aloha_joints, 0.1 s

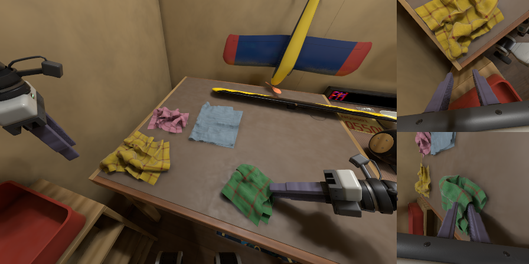R joints 100 108 -123 131 -53 44 15, 309 -234 823, 27 77 -58, -20 -54 -82, 22. L joints 123 74 -105 115 105 -101 -6, 374 353 942, 0 0 -100, -74 -67 0, 44. Torso joints 259. Base. Head 0 45. Camera 151 0 1231, 71 0 -71, 0 -100 0
[2.148, 1.285, -1.837, 2.006, 1.837, -1.764, -0.113, 0.34, 1.738, 1.885, -2.144, 2.279, -0.922, 0.773, 0.256, 0.17, 0.259, 0.000, 0.000, 0.000, 0.002, 0.786]

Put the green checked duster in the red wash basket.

[2.148, 1.285, -1.837, 2.006, 1.837, -1.764, -0.112, 0.34, 1.739, 1.900, -2.106, 2.258, -0.913, 0.835, 0.251, 0.17, 0.259, 0.000, 0.000, 0.000, 0.005, 0.785]
